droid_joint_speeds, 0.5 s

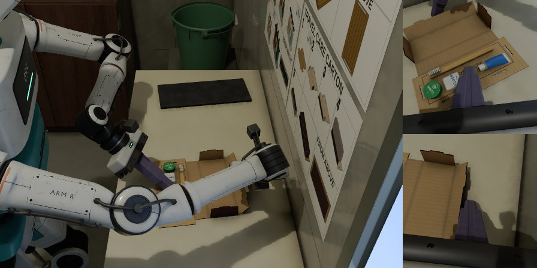R joints 66 12 -53 40 -95 77 -71, 627 -46 17, 3 59 -81, 100 -4 0, 0. L joints 63 19 -98 122 -164 85 85, 422 -40 19, 65 -27 -71, -38 -93 1, 0. Torso joints 364. Base. Camera 356 -806 853, 14 75 -65, 98 -18 1

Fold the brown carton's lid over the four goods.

[-0.08, 0.10, -0.01, 0.25, -0.01, -0.01, 0.12, 1.00, 0.00, 0.00, 0.00, 0.00, 0.00, 0.00, 0.00, 1.00, 0.000, 0.000, 0.000, 0.000]
